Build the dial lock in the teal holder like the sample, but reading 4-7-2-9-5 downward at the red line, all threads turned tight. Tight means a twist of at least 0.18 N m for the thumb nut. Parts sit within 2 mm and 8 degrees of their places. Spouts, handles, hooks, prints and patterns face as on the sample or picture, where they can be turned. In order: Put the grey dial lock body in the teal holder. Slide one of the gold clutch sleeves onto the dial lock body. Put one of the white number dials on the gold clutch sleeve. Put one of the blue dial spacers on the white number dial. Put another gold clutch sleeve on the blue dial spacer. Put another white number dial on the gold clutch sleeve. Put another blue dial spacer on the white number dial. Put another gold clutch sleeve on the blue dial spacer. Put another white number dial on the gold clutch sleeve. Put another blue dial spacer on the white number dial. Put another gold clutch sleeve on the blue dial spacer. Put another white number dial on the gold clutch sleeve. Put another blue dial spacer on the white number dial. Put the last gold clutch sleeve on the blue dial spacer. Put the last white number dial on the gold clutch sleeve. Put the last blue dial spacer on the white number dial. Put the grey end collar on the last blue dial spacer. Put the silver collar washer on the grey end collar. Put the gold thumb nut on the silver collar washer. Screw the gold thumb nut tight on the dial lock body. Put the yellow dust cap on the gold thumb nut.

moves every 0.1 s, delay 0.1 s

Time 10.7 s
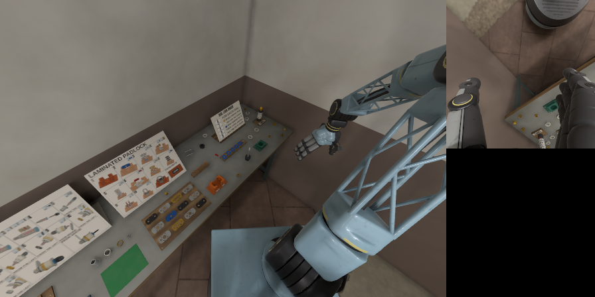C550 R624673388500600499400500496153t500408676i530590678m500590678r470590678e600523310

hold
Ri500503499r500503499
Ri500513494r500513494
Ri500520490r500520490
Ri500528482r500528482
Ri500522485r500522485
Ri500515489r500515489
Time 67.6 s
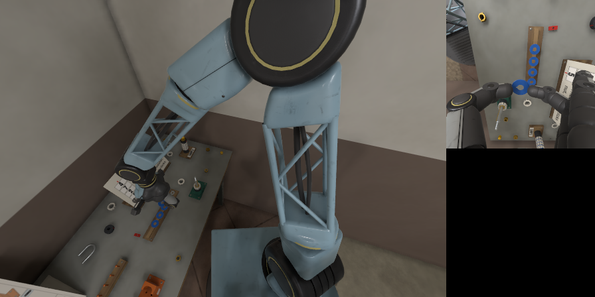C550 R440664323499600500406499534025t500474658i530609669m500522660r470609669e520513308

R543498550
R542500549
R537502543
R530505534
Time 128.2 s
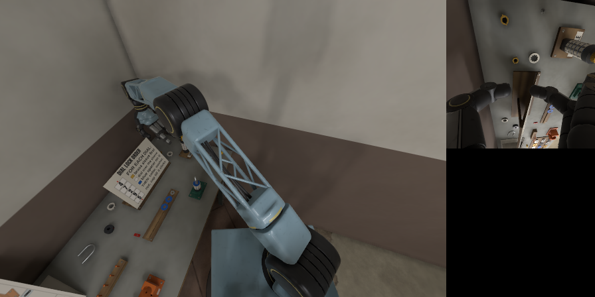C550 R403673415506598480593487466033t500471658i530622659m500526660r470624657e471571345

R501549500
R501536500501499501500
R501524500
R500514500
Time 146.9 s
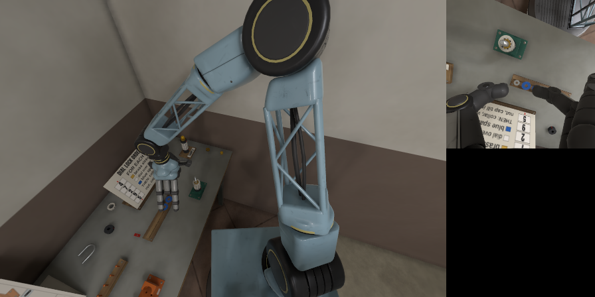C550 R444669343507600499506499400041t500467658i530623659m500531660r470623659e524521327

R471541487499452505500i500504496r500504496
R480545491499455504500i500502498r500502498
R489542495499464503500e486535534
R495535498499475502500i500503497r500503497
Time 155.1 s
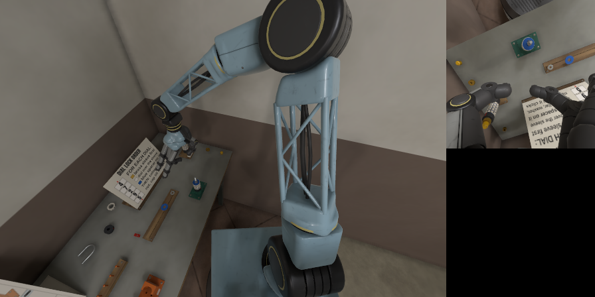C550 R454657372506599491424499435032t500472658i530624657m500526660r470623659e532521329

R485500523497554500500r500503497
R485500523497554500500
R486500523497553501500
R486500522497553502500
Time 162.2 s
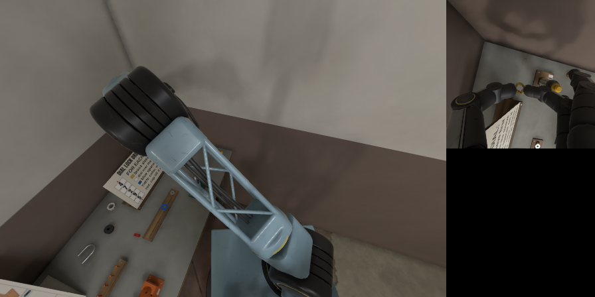C550 R420658420510594533599493490012t500480658i530598675m500515660r470595676e467542308

R536498451497480500500
R537500450496478499500
R538500448496476499500
R539499448496475499500
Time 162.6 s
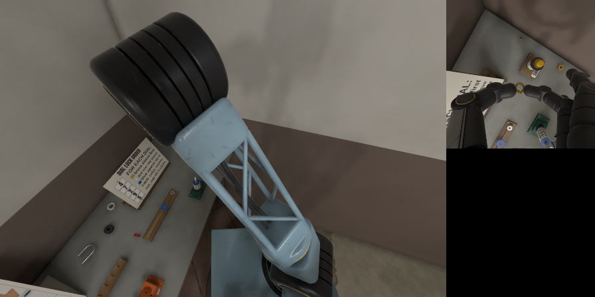C550 R437657397499595531597493523012t500480658i530595676m500515660r470594676e490520296

R539499448496474499500
R539499449496475499500
R538500449496476498500
R538501449496477498500
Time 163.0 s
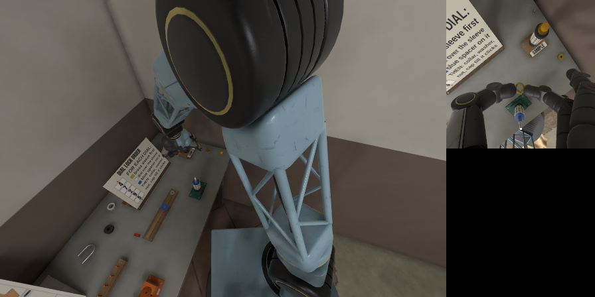C550 R450657378491596526585494553012t500480658i530595676m500515660r470594676e506512291

R536503450496479498500
R532507457497483498500
R524513468497488498500
R514516480498492499500
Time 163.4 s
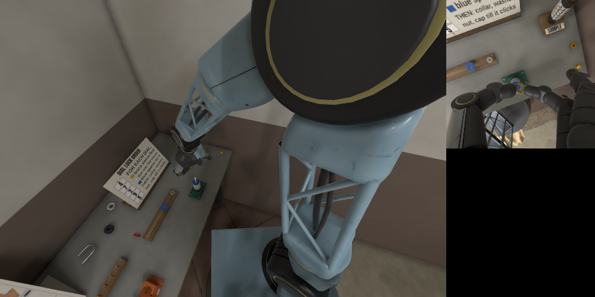C550 R464659357486597519565494576012t500480658i530595676m500515660r470594676e523505284

R507516491498495499500
R502510496
R501505500
R500501501500500500500
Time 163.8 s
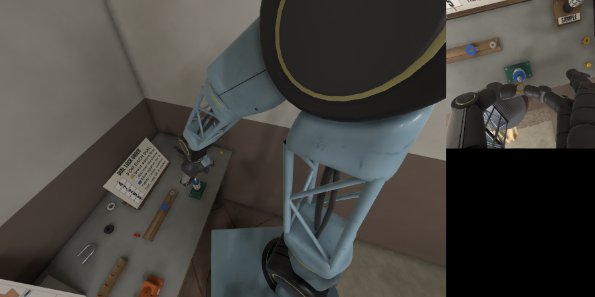C550 R468665351486598516558495581012t500480658i530595676m500515660r470594676e523506286

hold
hold
hold
R499501500501499503500
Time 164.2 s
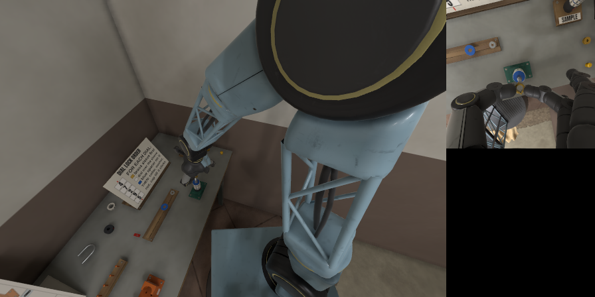C550 R468665351486598516558495581012t500480658i530595676m500515660r470594676e523506286

R499503501502499505500
R499504501502499507500e503499503
R499504502502499507500
R498504501502499507500
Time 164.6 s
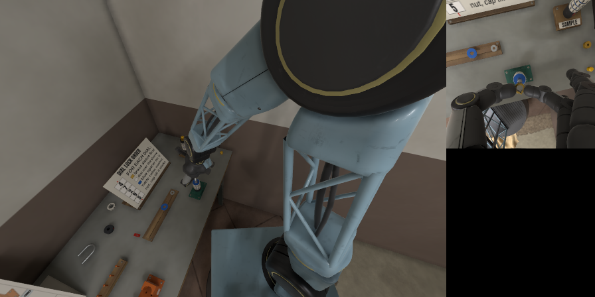C550 R467666352479596518557498582012t500480658i530595676m500515660r470594676e524506287

R499504502502499506500
R500507502502500504500
R501512500501500502500
R500516500
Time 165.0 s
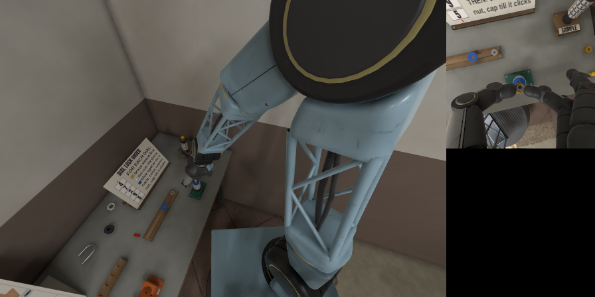C550 R467669352472594520556499583012t500480658i530595676m500515660r470594676e527506291

R500516500
R500516500
R500517499
R500515500
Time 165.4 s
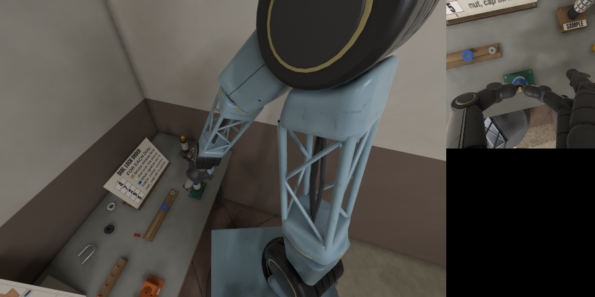C550 R467676353472594520556499583012t500480658i530595676m500515660r470594676e526508299

R500512500
R500507500
hold
hold
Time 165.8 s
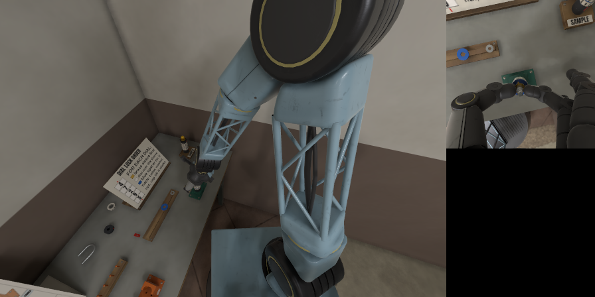C550 R467680352472594520556499583012t500480658i530595676m500515660r470594676e525511307

hold
R500501500t500503499m500495498
Rt500501500m500499500
Rt500499500m500501500
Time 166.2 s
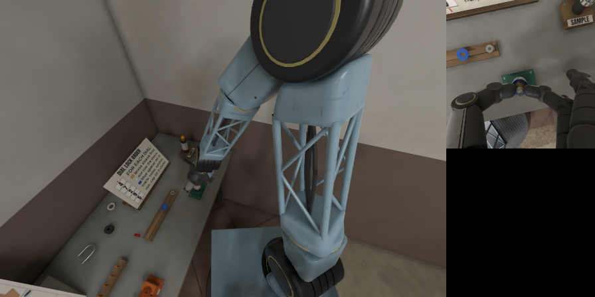C550 R467681352472594520556499583012t500480658i530595676m500515660r470594676e525511307

R501497500
R501488500t500498500m500502500
R499475498500499500500t500496500i500511495m500505500r500511494
R495461492500494500500t500493500i500516491m500508500r500517491
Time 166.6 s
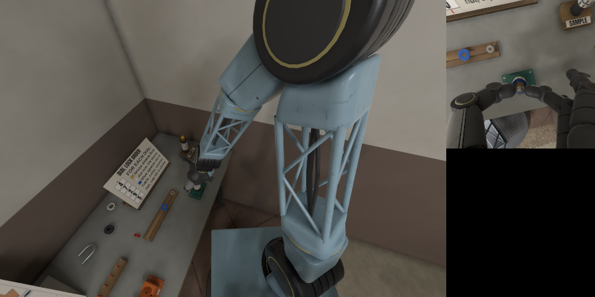C550 R467677352471594520556499583015t500479658i530595676m500517660r470595676e526510304

R490456484499488499500t500491500i500521488m500510500r500517491
R480465470499479498500t500489501i500519487m500511500r500516490
R469479458499471497500t500491500i500514490m500509500r500514490
R461492451499464496500t500494500i500508493r500511491
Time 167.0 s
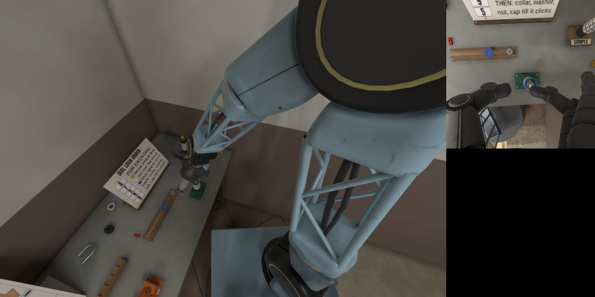C550 R461662343469594513537499593035t500470658i530618662m500528660r470615665e530504286

R458498451499459496500r500507494
R455503453500455496500t500499500i500502498
R452507455500453497500i500502499r500505496
R450510456500450496500
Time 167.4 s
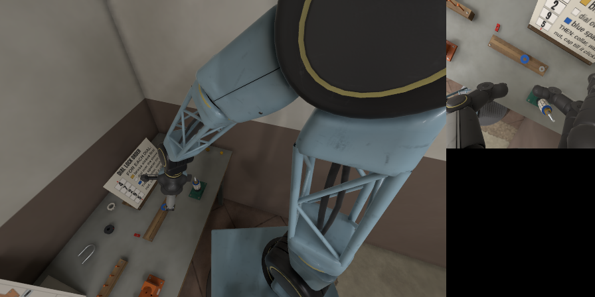C550 R443662324473596496479498598043t500465658i530624657m500532660r470621660e526505286

R448512459501448496500r500503497
R446515462502447497500
R444517465503446498500
R443519469503446499500
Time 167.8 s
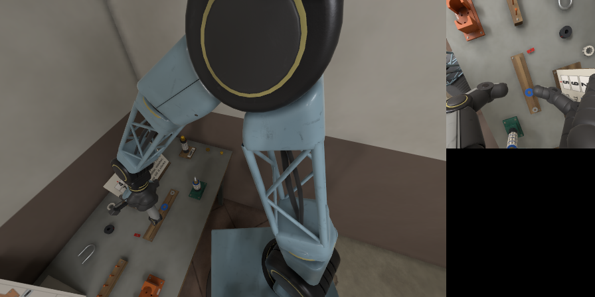C550 R422667308488598483418499557043t500466658i530625657m500532660r470624657e509512297

R442520474504447500500
R442521480504449501500
R442522486504452502500
R443524495504454502500
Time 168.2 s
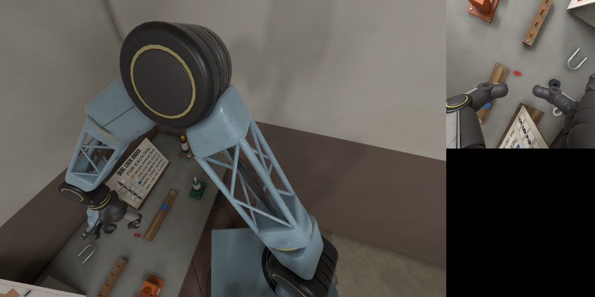C550 R398675298502599485401499484043t500466658i530625657m500532660r470624657e486527307

R444525503504456503500
R450524512503461504500
R457523518502467504500
R465520524502473503500
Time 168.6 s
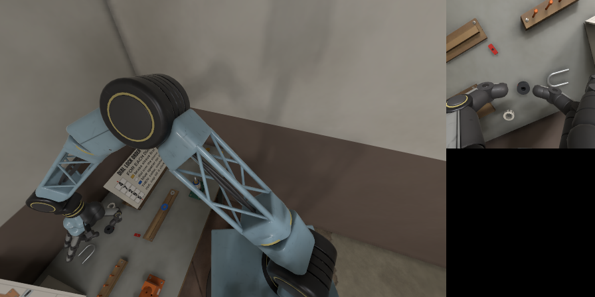C550 R377685301507599491428499431043t500466658i530625657m500532660r470624657e467546314

R472517527502477503500
R479514528501481503500
R484512528501484503500
R488510526501488502500
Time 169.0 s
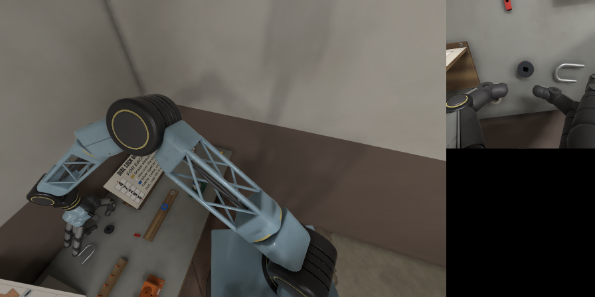C550 R365692312506600495454498411043t500466658i530625657m500532660r470624657e459559320

R491508524501490502500
R494507523500494501500
R495506522
R497506518
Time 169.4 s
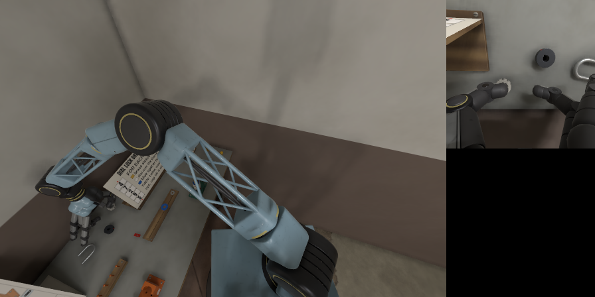C550 R362696322506600496466498406043t500466658i530625657m500532660r470624657e457566325

R498504514
R499503508
hold
hold
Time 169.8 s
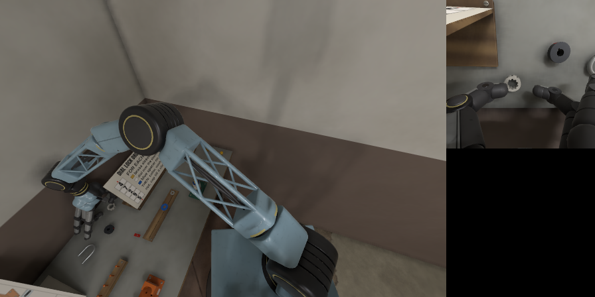C550 R361698327505600496465498406043t500466658i530625657m500532660r470624657e457570327

hold
hold
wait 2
R500499499
hold
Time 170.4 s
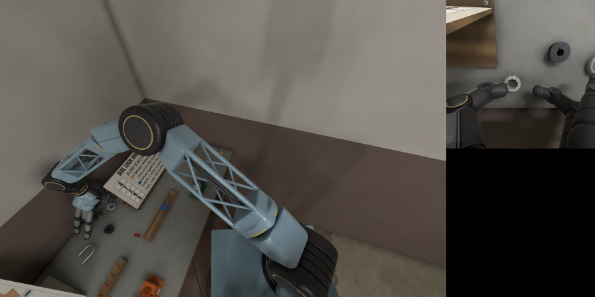C550 R361698327505600496465498406043t500466658i530625657m500532660r470624657e457569327

hold
hold
R501501504t500503500m500498500
R502502507m500498499
R503504509500500501500t500504499i500498502m500495498r500497503
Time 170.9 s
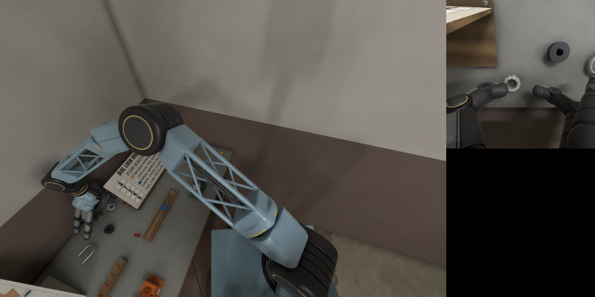C550 R361698327505600496465498406043t500466658i530625657m500532660r470624657e457570328

R502505508t500501500i500500499m500499500r500501500
R502506506t500502499i500499500m500497499r500499501
R501508504t500501500i500501499m500500501r500501499
R501507501i500502498m500498500
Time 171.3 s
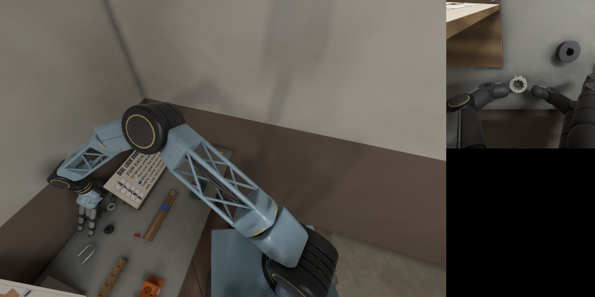C550 R362700330504600496465498406037t500469658i530622660m500529660r470624658e457571329

R500505500i500503497m500500501r500503497
R500503499i500505496
hold
Ri500503497
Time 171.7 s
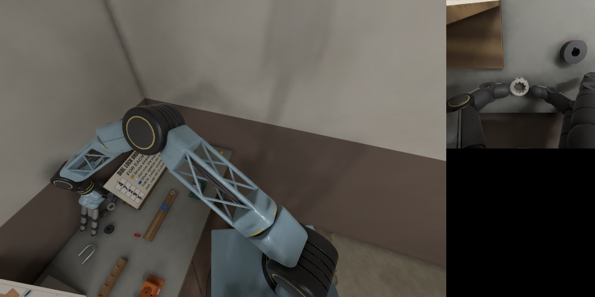C550 R362702331504600496465498406036t500469658i530620661m500528660r470623659e457572330

Ri500504496
Rt500502500i500502498m500498500r500502498
Rt500505500m500495500
Rm500495500
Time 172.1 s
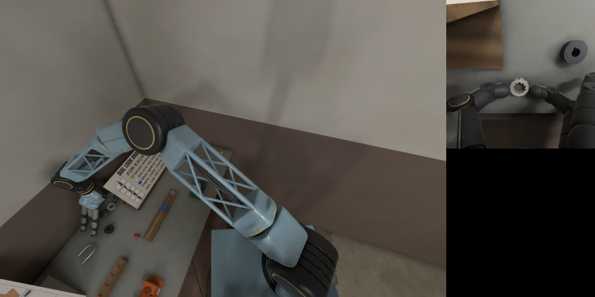C550 R362702330504600496465498406034t500470658i530621660m500527660r470622659e457572330

Rt500504500m500495500
Rt500503500m500496500
Rt500499499m500497499
Rt500501498i500501499m500495497r500500499
Rt500503497i500496503m500492495r500496504
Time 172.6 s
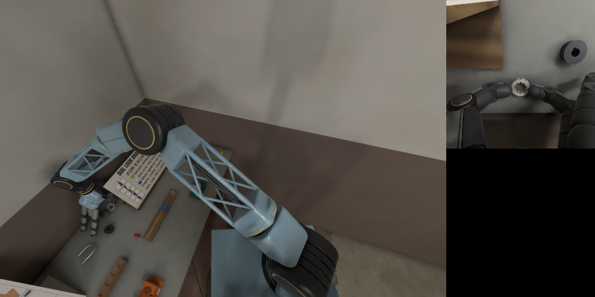C550 R362702330504600496465498406028t500473658i530621660m500523661r470621660e457572330

R500499500i500493506m500493497r500493506
R499493498t500506498i500492506m500492497r500493506
R498487494i500494504r500493505
R497485488r500494504
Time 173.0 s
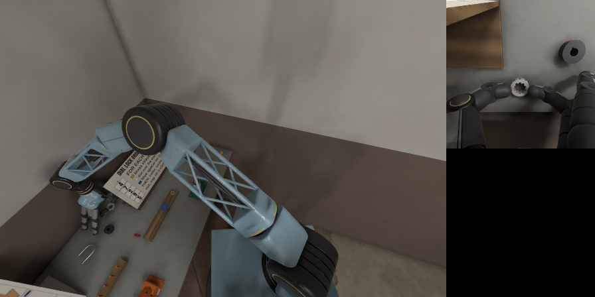C550 R362701330504600496465498406028t500472658i530612667m500523660r470614666e457571329

R497486483i500495503
R499487478i500494504
R501487474i500493504r500502498
R504485471
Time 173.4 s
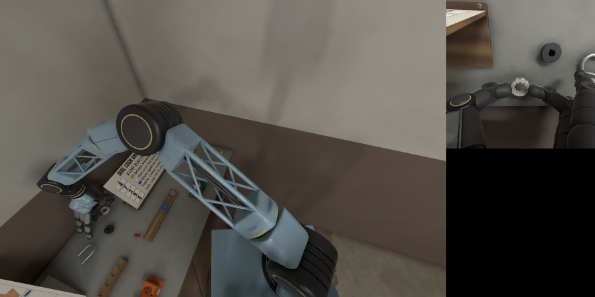C550 R361695322504600496465498406028t500472658i530606671m500523660r470604673e457568326

R507483469
R515481467i500497501r500505497
R522479467i500497502
R534477473i500496502
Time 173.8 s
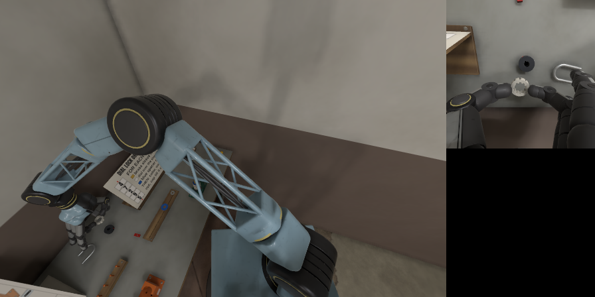C550 R365688309504600496465498406028t500472658i530601674m500523660r470603673e459559320

R545475481
R555475493500500500500
R560477505
R562481516
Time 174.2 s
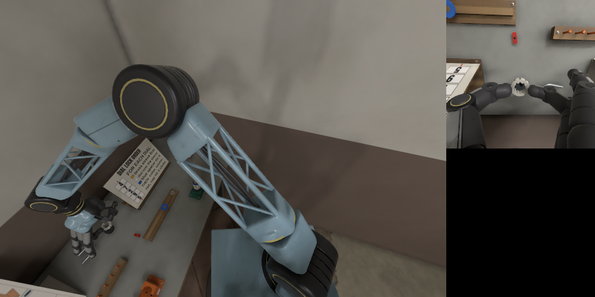C550 R384678303503600497465498406028t500472658i530597676m500523660r470608671e471543317

R561483523i500499500
R559486528
R558487531500501499500
R557489534i500498501
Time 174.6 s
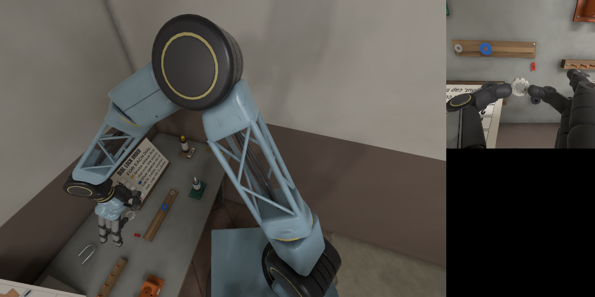C550 R408672312503600497465498406028t500472658i530596676m500523660r470608671e491529317

R555490536
R554491538
R553492539500500500500
R553493540
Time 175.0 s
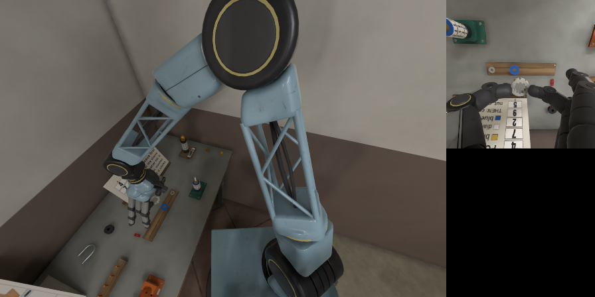C550 R434667328503600497465498406028t500472658i530594677m500523660r470608671e515518317

R553493540
R551495540
R548496539
R540497534
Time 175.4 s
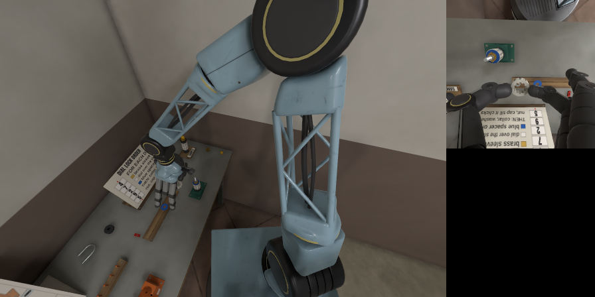C550 R453665342502600497465498406028t500472658i530594677m500523660r470608671e526515316

R531498527
R521500519
R514501512
R507501506
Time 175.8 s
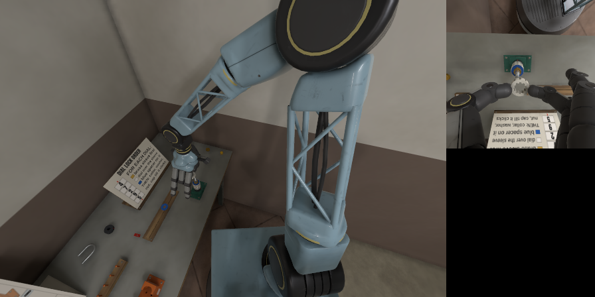C550 R465665352503600496465498406028t500472658i530594677m500523660r470608671e534513316

R502500502
hold
R500500500501501500500
hold
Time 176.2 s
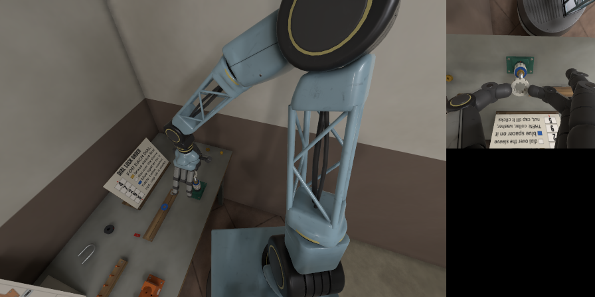C550 R466665353503600497465498407028t500472658i530594677m500523660r470608671e535513316

hold
R502508498499496498500
R503517497497493496500
R502519498497494497500
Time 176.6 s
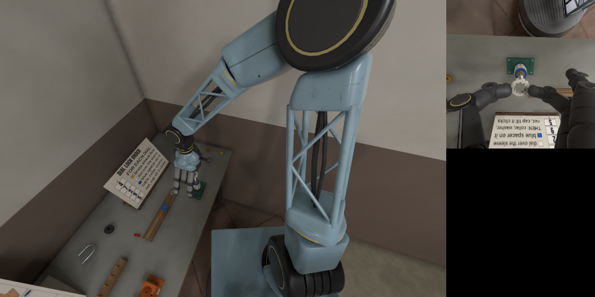C550 R466667353505600497467498406028t500472658i530594677m500523660r470608671e534514317

R501514499
R501507499
hold
hold
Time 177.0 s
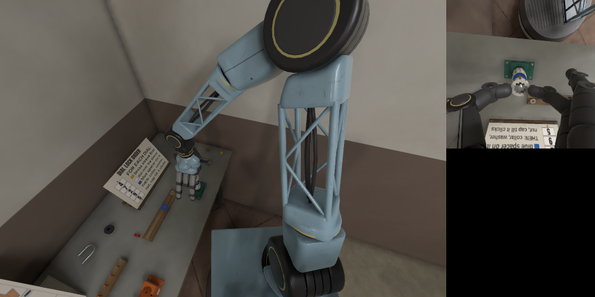C550 R467672352507600495471497404028t500472658i530594677m500523660r470608671e532517323

hold
R500504499501500500500
R500509499501501500500
R500511499
R500511500
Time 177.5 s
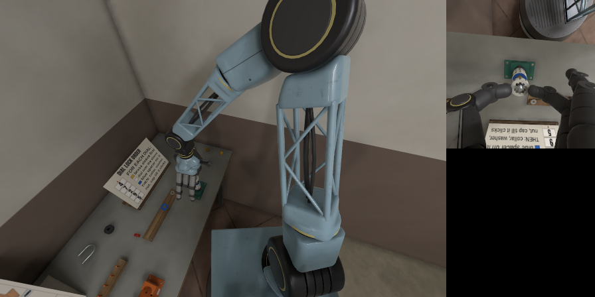C550 R467674352507600496470498405028t500472658i530594677m500523660r470608671e531518323

R501509500
R500507500
R500506500
R500506500
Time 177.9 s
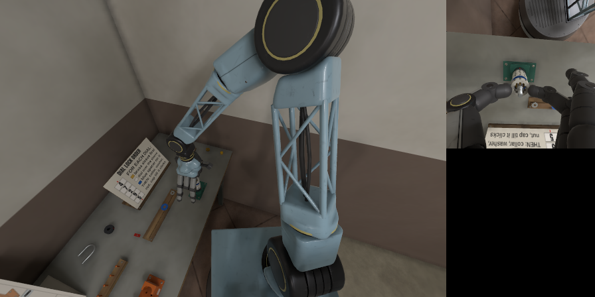C550 R467678352507600495470498405028t500472658i530594677m500523660r470608671e530519326

R500506500501502501500
R500504500501504501500
R501502500500503500500
hold
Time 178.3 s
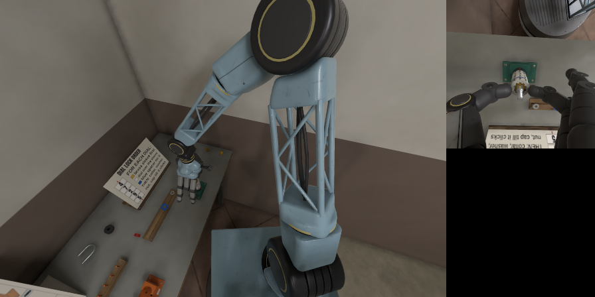C550 R467680352506600496467498406028t500472658i530594677m500523660r470608671e528520327

hold
hold
R500500500t500503499m500496499
R500501500t500501500m500499500
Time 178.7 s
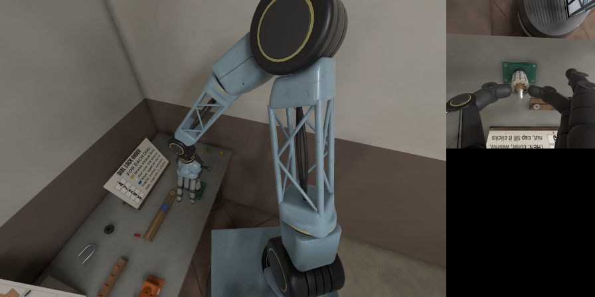C550 R467680352506600496466498406028t500472658i530594677m500523660r470608671e528520327

R500500500t500499500m500501500
R500497500
R500488500t500498500m500502500
R499478499t500496500i500510495m500504500r500506496
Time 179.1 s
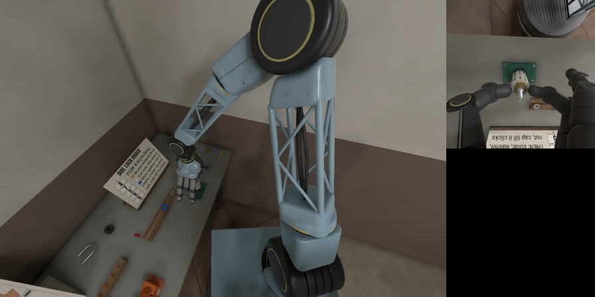C550 R467680352506600496466498406029t500472658i530594677m500524660r470608671e528520327

R494468496500496500500t500494500i500517491m500507500r500507495
R485464490500490501500t500496500i500521487
R470475481500479501500i500519487r500511491
R457491472501470501500i500513490
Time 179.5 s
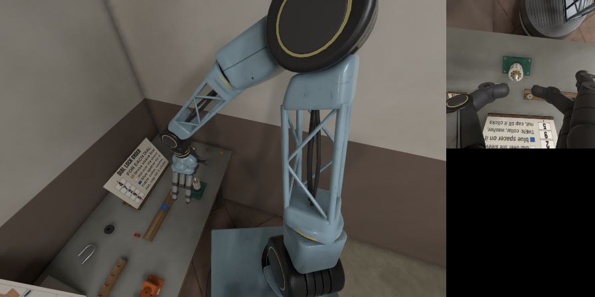C550 R463667350505600497475498403040t500467658i530612667m500530660r470613667e532515319

R450505468501462501500i500509492r500509493
R450512467500459502500i500505495r500509492
R454522469499458503500i500504497r500505496
R459532473499458503500r500503497
